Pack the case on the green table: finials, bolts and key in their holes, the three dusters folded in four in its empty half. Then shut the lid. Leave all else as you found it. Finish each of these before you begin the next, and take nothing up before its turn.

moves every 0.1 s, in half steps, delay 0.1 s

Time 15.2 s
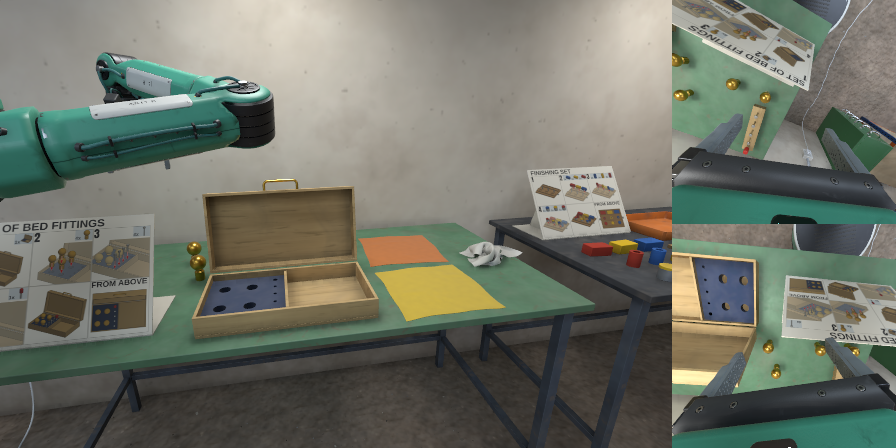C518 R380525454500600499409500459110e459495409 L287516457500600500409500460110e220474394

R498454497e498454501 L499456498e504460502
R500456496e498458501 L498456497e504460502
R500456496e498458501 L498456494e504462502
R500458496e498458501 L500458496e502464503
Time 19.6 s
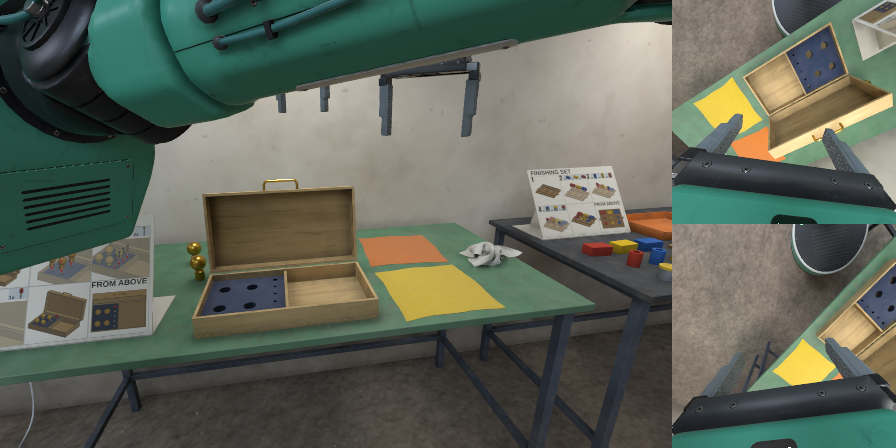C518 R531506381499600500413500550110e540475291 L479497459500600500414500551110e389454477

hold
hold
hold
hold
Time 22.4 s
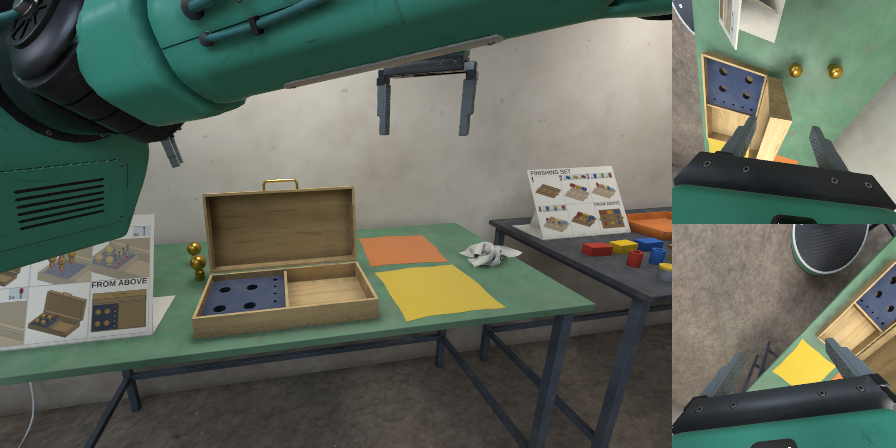C518 R531506381499600500413500550110e540475291 L386535490522597506473500596073e282485475

L466594517502512496500
L468590513502512496500
L470580512501510497500
L476562511501506497500
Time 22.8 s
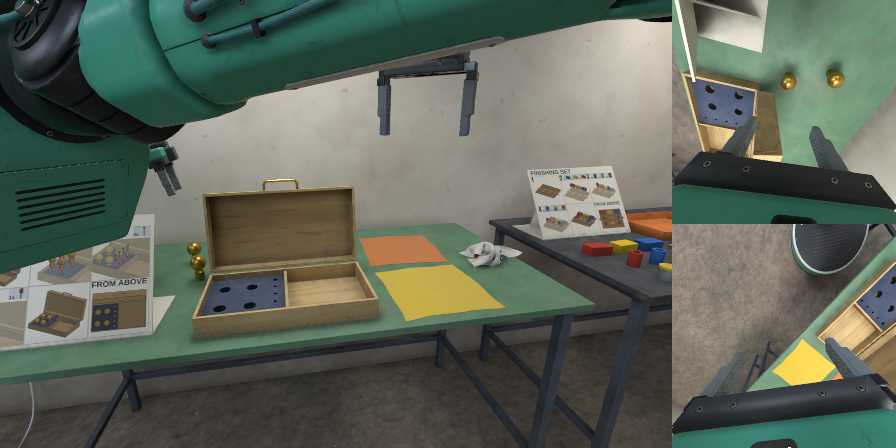C518 R531506381499600500413500550110e540475291 L380554493525597504481500598073e276490471

L483544506502504499500
L490522504502504499500
L496506500
L499500498500500500500
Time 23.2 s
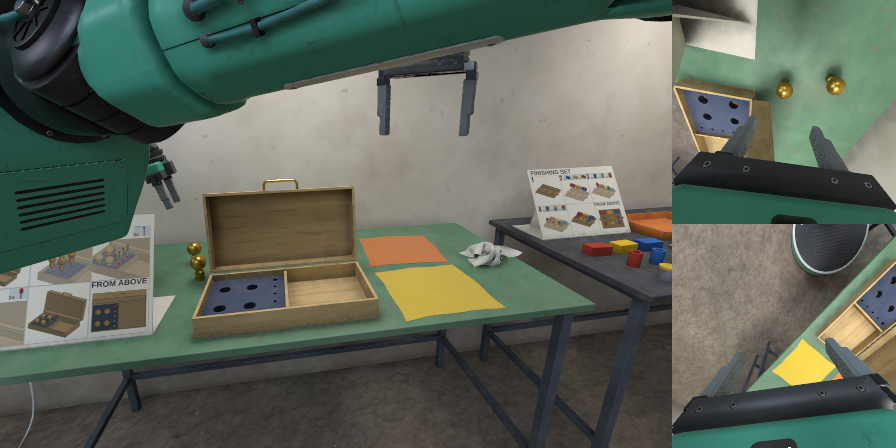C518 R531506381499600500413500550110e540475291 L378560495526596504483500599073e275491469

hold
L499500498
L499510498
L502524499
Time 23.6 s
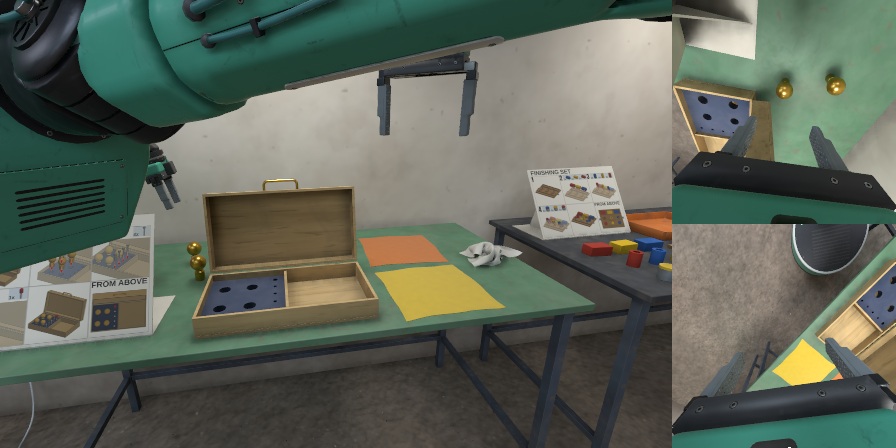C518 R531506381499600500413500550110e540475291 L378561494526597504483500599073e275492469

L506542498
L509554499
L509566499e526514519
L512572500
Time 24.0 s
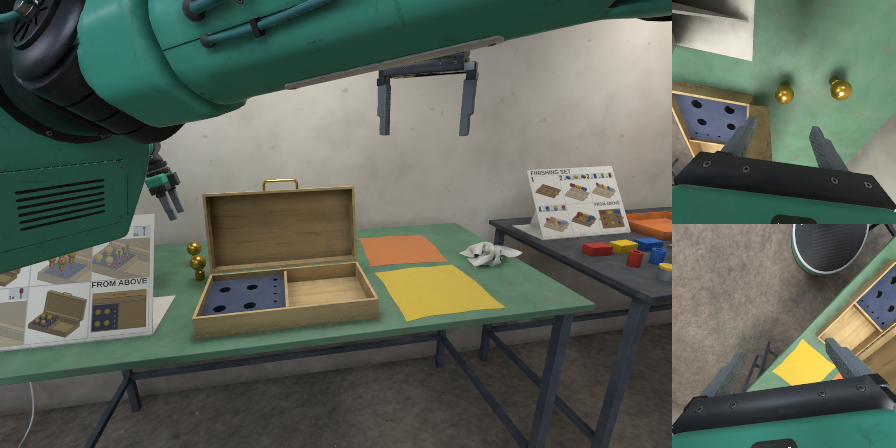C518 R531506381499600500413500550110e540475291 L379572494525597504483500599073e278494472

L510574501
L511574498
L509570499
L508562497
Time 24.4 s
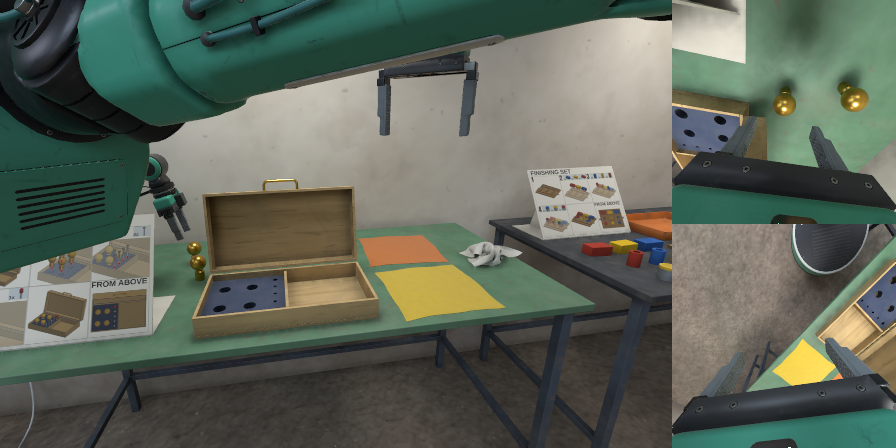C518 R531506381499600500413500550110e540475291 L382588495526597504483500599073e283500475

L506548498500498500500
L504532500
L502516499
hold
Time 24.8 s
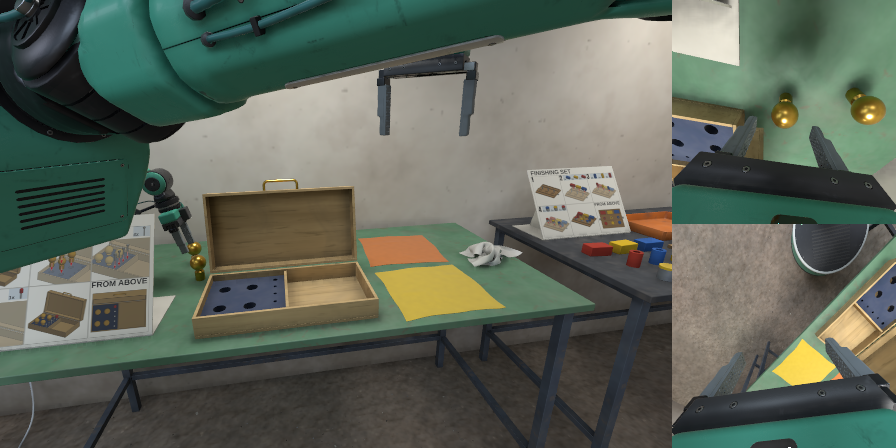C518 R531506381499600500413500550110e540475291 L383596495526597504482501598073e286503477

hold
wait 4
L499496498
hold
hold
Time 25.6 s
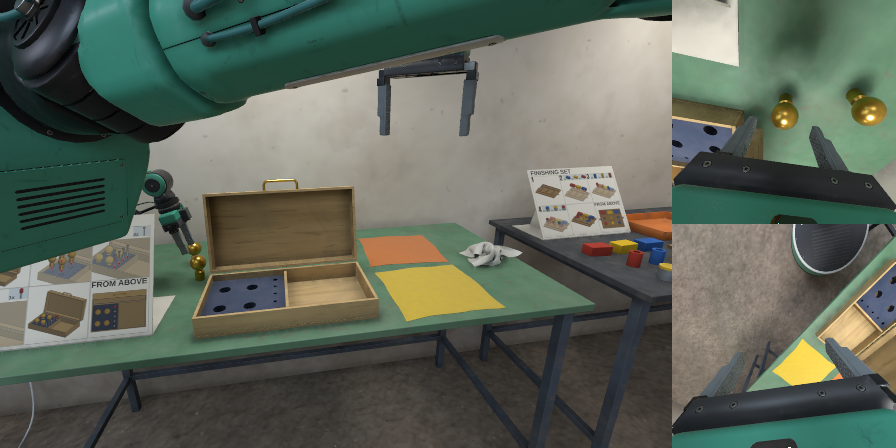C518 R531506381499600500413500550110e540475291 L383595495526597504482500598073e286503477

hold
L500508500
L503516501
L506526498
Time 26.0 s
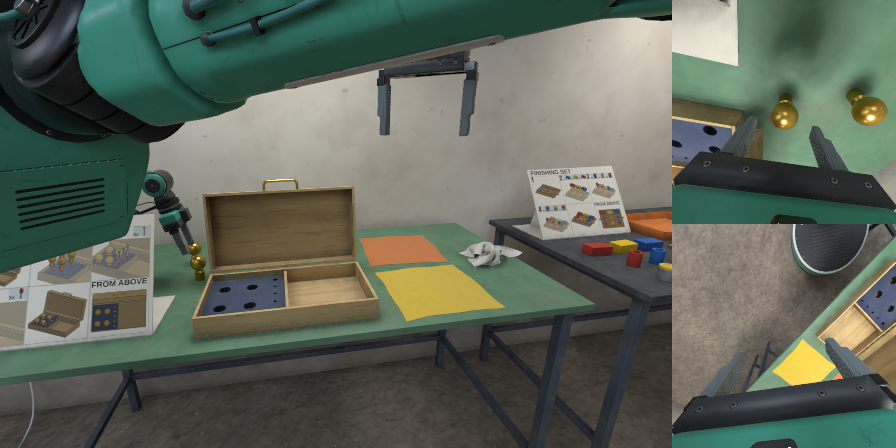C518 R531506381499600500413500550110e540475291 L383597495525597504482501598073e287504477

L510534501
L513542501503502501500e528514515
L513544501e530518514
L513542501e526518512
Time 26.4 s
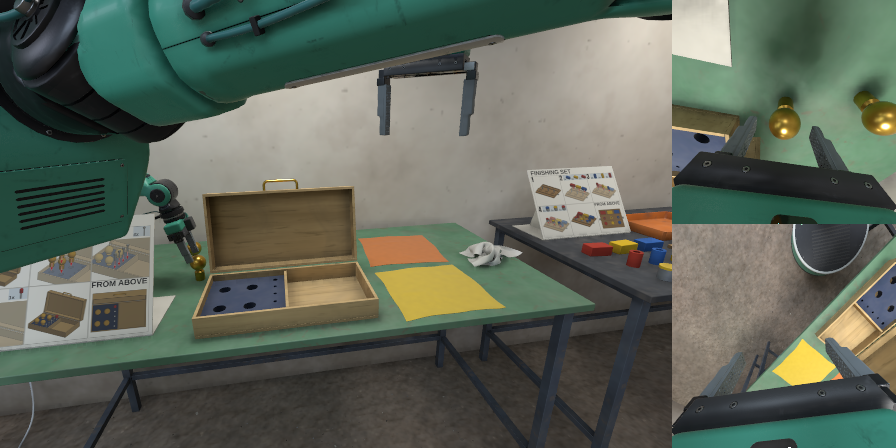C518 R531506381499600500413500550110e540475291 L386605495525597505483500599073e292507480

L508538502
L508528502
L504520500
L502510499
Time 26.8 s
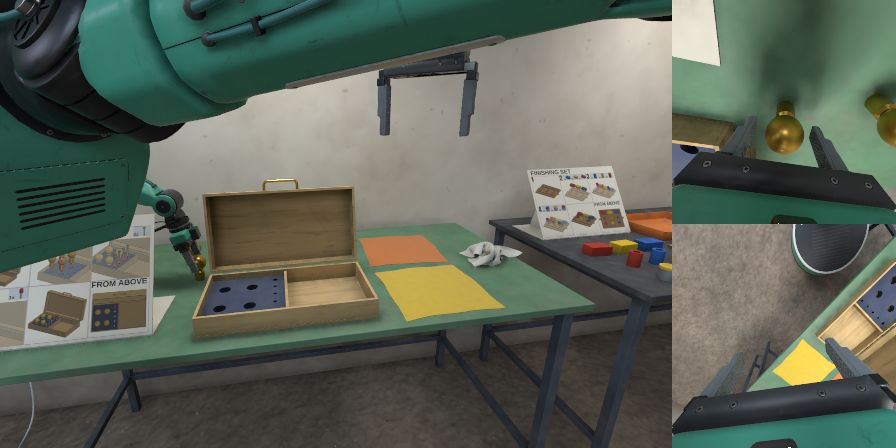C518 R531506381499600500413500550110e540475291 L388612496525597505483500599073e296511481

hold
hold
hold
L499498498500500500495
hold
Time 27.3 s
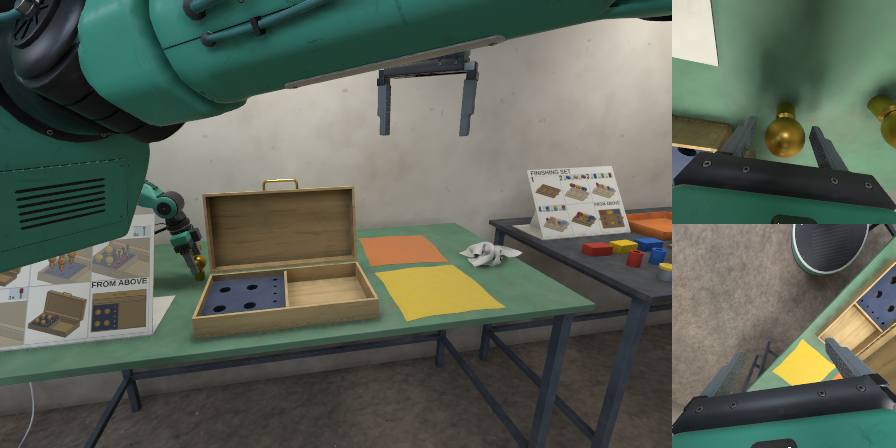C518 R531506381499600500413500550110e540475291 L388613496525597505483500599068e296511481

L499500498500500500495
hold
L497498499500500500495
hold
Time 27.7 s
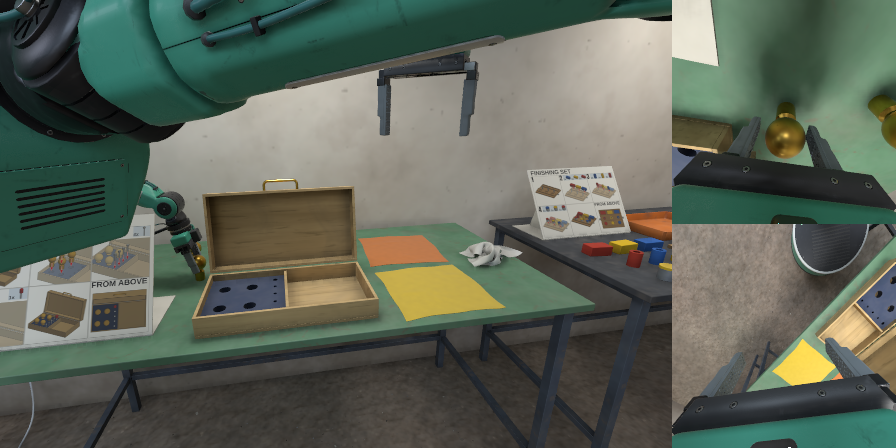C518 R531506381499600500413500550110e540475291 L388613496525597505483500599058e296511481

L499498498500500500495
hold
L499500498500500500495
hold
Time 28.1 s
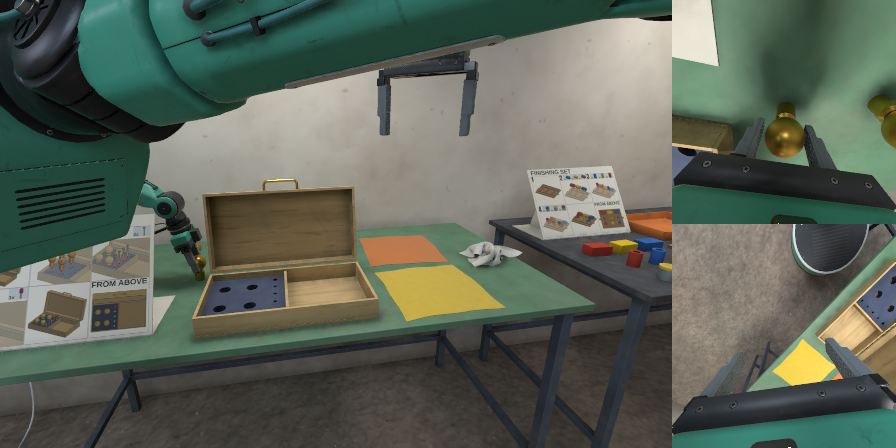C518 R531506381499600500413500550110e540475291 L388613496525597505483500599049e296511481

L497500499500500500495
hold
L497500499500500500495
L499500498500500500504
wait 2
Le506492506
Le516478514
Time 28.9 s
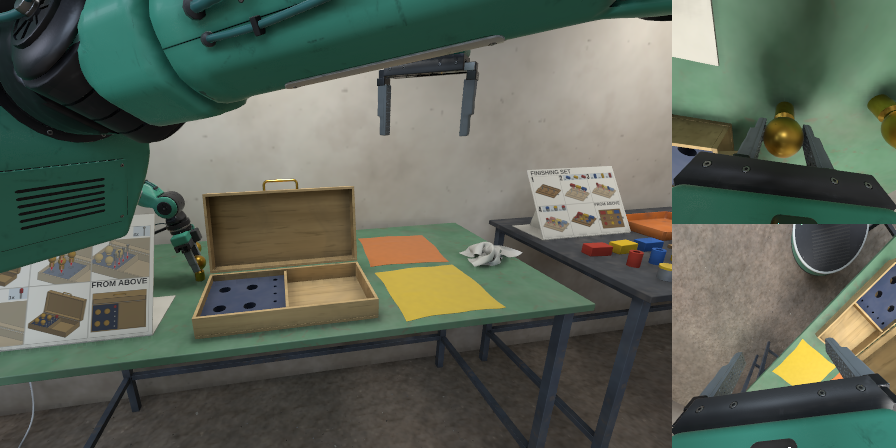C518 R531506381499600500413500550110e540475291 L388613496525597504483500599048e296510481

Le524468520
L500498500e528462522
L500498500502500499500e531458523
Le536458523
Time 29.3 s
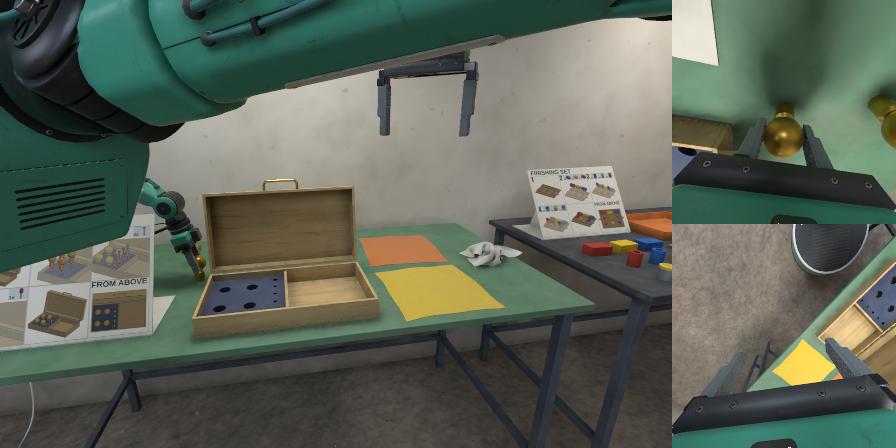C518 R531506381499600500413500550110e540475291 L388613496525597504483500599048e301503485

Le534456521
Le542458521
Le537466517
hold
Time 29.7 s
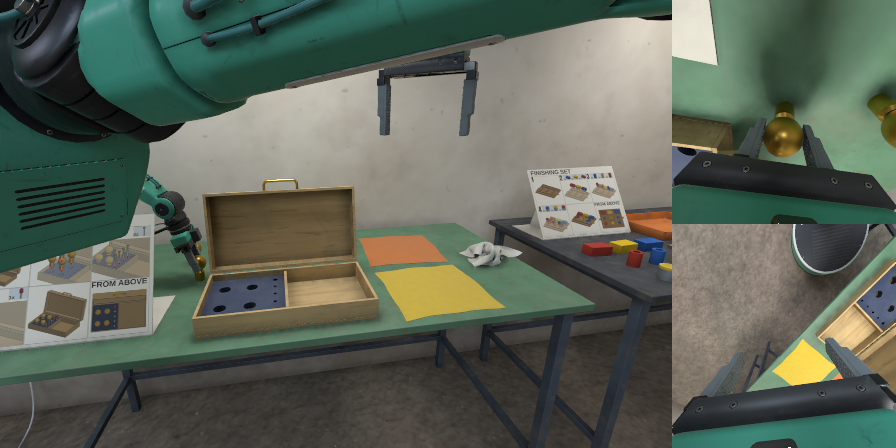C518 R531506381499600500413500550110e540475291 L388613496526597505483500599048e308494489

hold
hold
L496482498e488498496
L494466499e468504487
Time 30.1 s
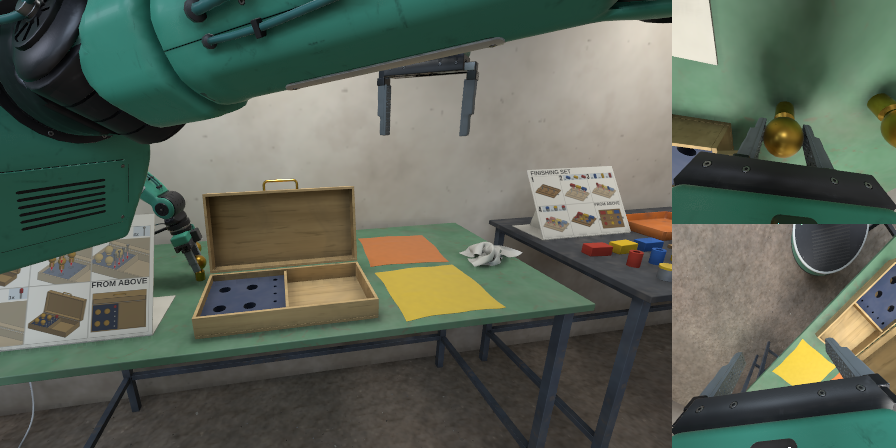C518 R531506381499600500413500550110e540475291 L388612496525597505483500599048e307494489

L496444498500500500500e449502480
L492428495e445500476
L491414496e449492475
L492406498
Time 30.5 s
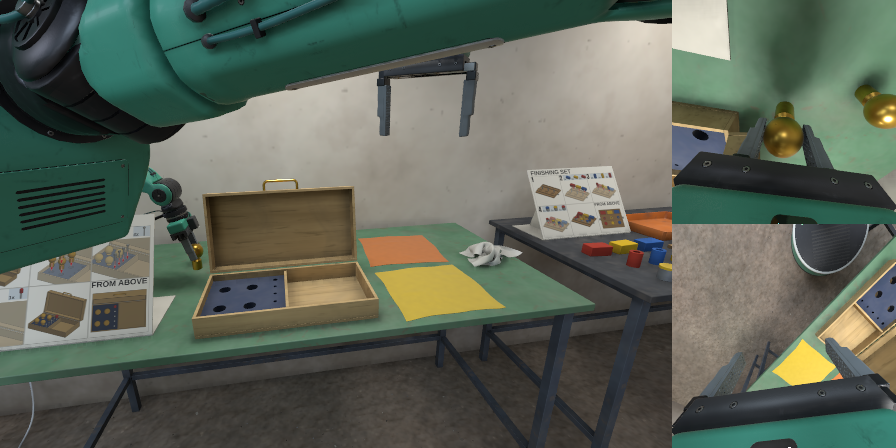C518 R531506381499600500413500550110e540475291 L387598496525597505483499599048e296493484

L493404497
L492404495
L492404495
L495404492
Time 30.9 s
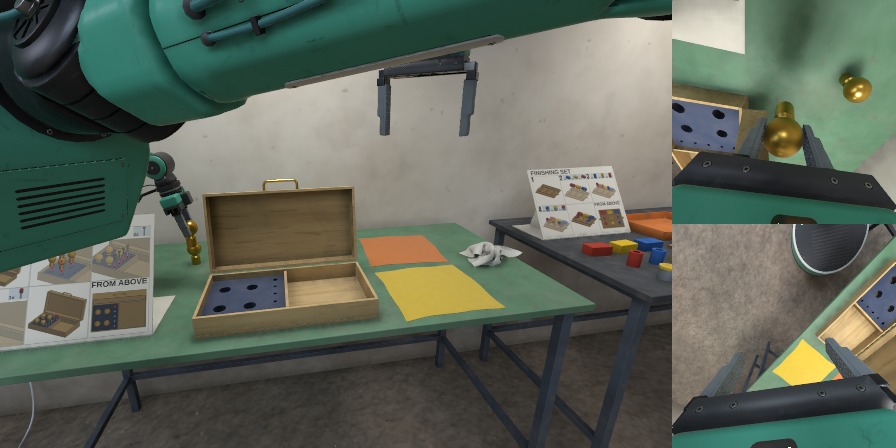C518 R531506381499600500413500550110e540475291 L386578495525597505483499599048e288487479

L502410477498496501500e484468489
L512420459498492501500
L525444439498490501500
L535466424498488501500
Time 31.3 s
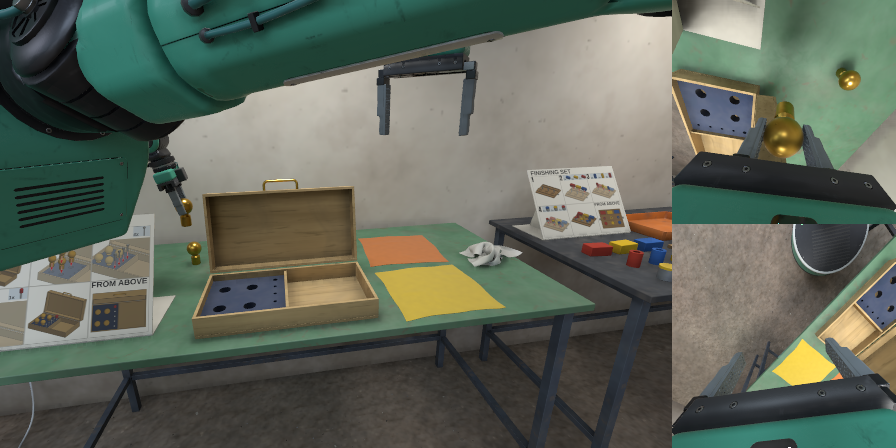C518 R531506381499600500413500550110e540475291 L388562488524597506478500598048e286482478

L539480416499488503500
L540486413499486503500e556488533
L541490415498486501500e569488534
L543490418500484500500
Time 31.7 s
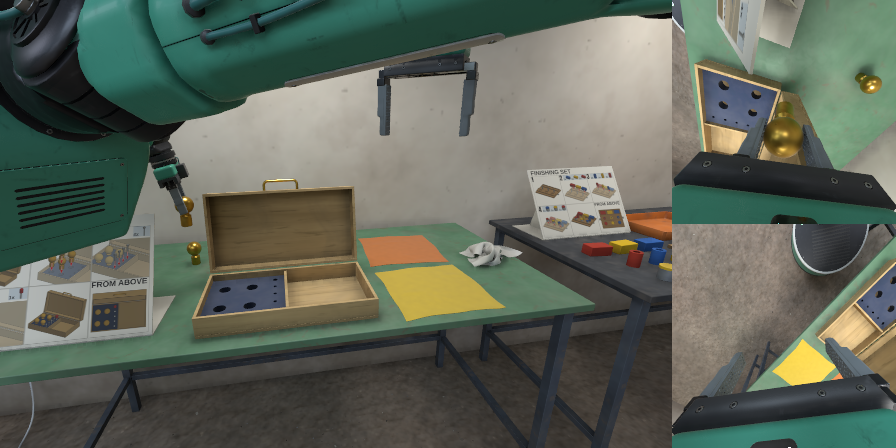C518 R531506381499600500413500550110e540475291 L396560470522597507469500595048e297480484

L551498430500478500500
L555508444500472500500
L556520469500468500500
L553526490501468497500
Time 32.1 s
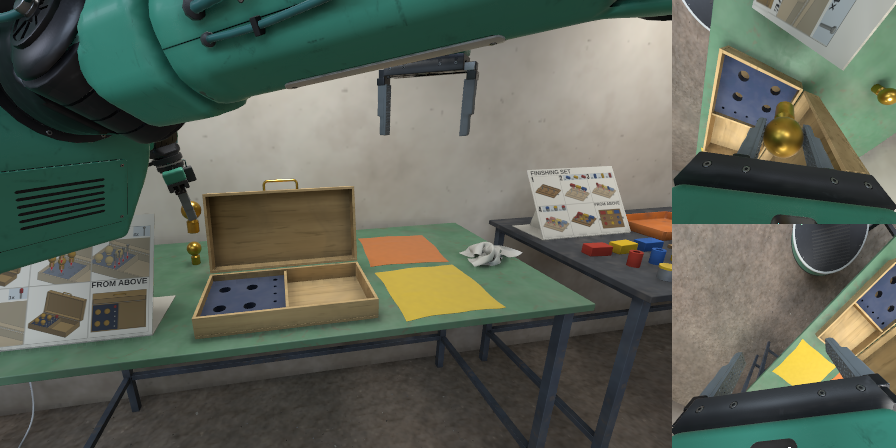C518 R531506381499600500413500550110e540475291 L407561459519597512452499588048e317481492

L550528501501468497500
L547528503501466497500e574520512
L546528502501466497500
R496498498 L547528503502468496500
